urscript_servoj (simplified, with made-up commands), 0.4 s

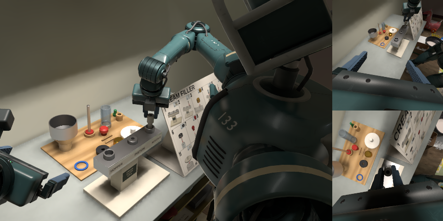R joints 102 68 -104 140 -97 106 159, 298 -311 248, 1 -39 -92, -100 -3 0, 22. L joints 53 40 -26 103 -75 87 -55, 457 120 375, 1 -83 -56, -96 15 -24, 110. Torso joints 449. Base. Camera 209 496 761, 4 -85 -52, -99 -11 10
right: servoj([1.7796, 1.1815, -1.8134, 2.4453, -1.6926, 1.8529, 2.7756])
right: rq_move(204)
left: servoj([0.9174, 0.7025, -0.4614, 1.7922, -1.3063, 1.5227, -0.9558])
left: rq_move(0)
set_torso([0.449])
set_base([0.000, 0.000, 0.0000])

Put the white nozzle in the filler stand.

right: servoj([1.6872, 1.1764, -1.8659, 2.4320, -1.8156, 1.7877, 2.7880])
right: rq_move(210)
left: servoj([0.9207, 0.6985, -0.4652, 1.7882, -1.3093, 1.5230, -0.9551])
set_base([0.000, 0.000, -0.0001])
